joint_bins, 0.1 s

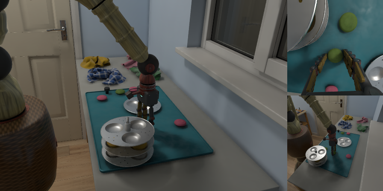R joints 18 10 54 78 0 37 -18, 554 -171 32, 1 0 -100, 0 100 0, 60. Torso joints 185. Base. Camera 94 -964 617, 44 79 -43, 88 -48 3

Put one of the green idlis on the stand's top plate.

128 128 128 128 128 128 128 88 128 128 128 128
